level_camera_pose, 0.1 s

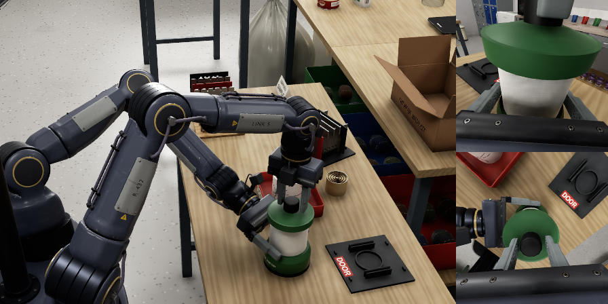R 152 896 1095, 0 100 -1, 87 0 -50, 44. L 153 1014 1093, 72 29 -63, -66 -1 -75, 100. Base. Camera 1920, 0 57 82, 100 -1 0
R538724524500600499587500450044 L538754523572529437434499425100 B500500500

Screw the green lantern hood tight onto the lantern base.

R538724524500600499600500496044 L539754523572530437434500425093
